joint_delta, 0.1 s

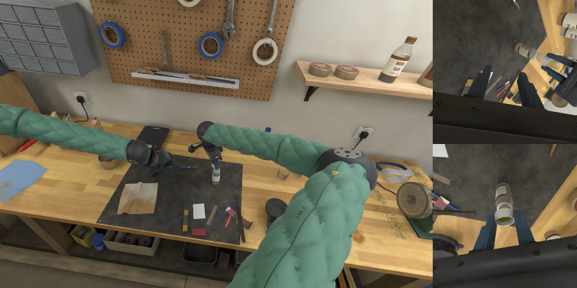R joints 89 40 -110 93 75 -75 117, 852 -257 142, 11 -20 -97, 86 50 0, 30. L joints 87 29 -110 107 57 -34 125, 755 -92 160, 32 -55 -77, 38 -67 64, 46. Torso joints 916. Camera 181 -298 850, 75 5 -66, 12 -99 7

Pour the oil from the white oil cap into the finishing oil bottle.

R481515533483572521447495 L500500500499502500499500
